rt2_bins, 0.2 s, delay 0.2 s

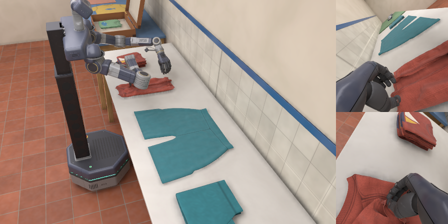R 330 -1 38, -10 -26 -96, 31 91 -28, 0, tips 15 45 122, 21 56 125, 4 55 124, -13 52 122, -28 54 110. L 594 18 86, 2 -24 -97, -9 97 -24, 29, tips 15 -25 124, 21 -69 125, 4 -69 125, -13 -69 122, -28 -71 109. Base. Camera -24 -1840 1226, 26 74 -62, 95 -33 1

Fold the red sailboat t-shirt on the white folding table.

0 130 132 126 114 131 123 255 128 128 128 128 128 128 128 128 128 128 128 128 128 128 128 128 128 128 128 128 128 178 128 128 128 128 128 128 128 128 128 128 128 128 128 128 128 128 128 128
